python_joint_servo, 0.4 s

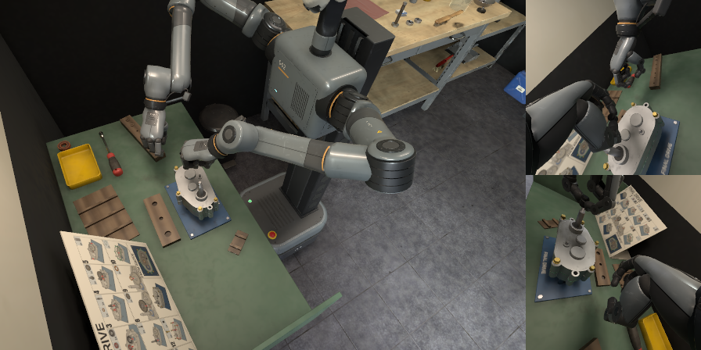R joints 105 72 -111 122 84 -27 24, 555 -92 979, 0 0 -100, 65 76 0, 10, tips 18 28 108, 26 65 109, 6 44 75, -13 40 67. L joints 111 81 -113 138 58 -32 62, 499 60 1040, 7 -10 -99, -78 61 -11, 2, tips 17 -32 107, 25 -56 110, 6 -44 67, -13 -41 60. Torso joints 641. Base. Camera 689 599 1807, -37 -44 -82, -85 52 10
right.servo_j([1.828, 1.262, -1.941, 2.121, 1.474, -0.474, 0.423])
right.gripper.move(0.010)
right.move_thumb(0.018, 0.028, 0.108)
right.move_index(0.026, 0.065, 0.109)
right.move_middle(0.006, 0.044, 0.075)
right.move_ring(-0.013, 0.040, 0.067)
left.servo_j([1.942, 1.420, -1.970, 2.415, 1.019, -0.553, 1.079])
left.gripper.move(0.002)
left.move_thumb(0.017, -0.032, 0.107)
left.move_index(0.025, -0.056, 0.110)
left.move_middle(0.006, -0.044, 0.067)
left.move_ring(-0.013, -0.041, 0.060)
torso.move(0.641)
base.move(0.000, 0.000, 0.000)

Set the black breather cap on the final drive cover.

right.servo_j([1.829, 1.265, -1.941, 2.123, 1.477, -0.474, 0.421])
right.move_index(0.026, 0.064, 0.109)
right.move_middle(0.006, 0.043, 0.074)
left.servo_j([1.732, 1.332, -1.974, 2.375, 0.658, -0.516, 1.274])
left.gripper.move(0.000)
left.move_thumb(0.018, -0.035, 0.106)
left.move_index(0.025, -0.053, 0.108)
left.move_middle(0.006, -0.044, 0.068)
